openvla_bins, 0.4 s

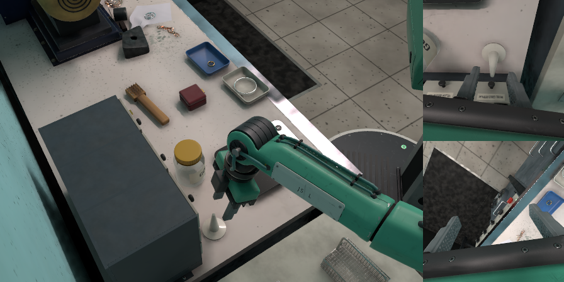R 176 -573 1163, 2 60 80, -22 78 -58, 110. L 26 137 884, -23 66 71, 36 74 -57, 44. Camera 893, -2 -60 -80

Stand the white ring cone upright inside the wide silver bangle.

128 128 128 128 128 128 255 119 151 153 128 128 128 101
